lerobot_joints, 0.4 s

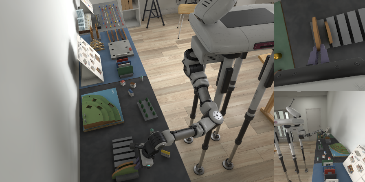R joints -96 74 71 82 -79 -77 16, 668 504 92, 51 3 -86, 6 -100 0, 9. Torso joints 598. Base. Camera 637 1021 1084, -2 -74 -68, -99 10 -8
{"j1.pos": -95.9, "j2.pos": 74.5, "j3.pos": 70.5, "j4.pos": 82.2, "j5.pos": -79.3, "j6.pos": -77.0, "j7.pos": 15.8, "grip.pos": 8, "t1.pos": 598.5, "forward.pos": 0.0, "left.pos": 0.0, "turn_left.pos": 0.0}

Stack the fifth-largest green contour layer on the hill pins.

{"j1.pos": -94.7, "j2.pos": 80.0, "j3.pos": 66.3, "j4.pos": 82.6, "j5.pos": -82.9, "j6.pos": -80.4, "j7.pos": 14.9, "grip.pos": 0, "t1.pos": 599.4, "forward.pos": -0.1, "left.pos": 0.0, "turn_left.pos": 0.0}
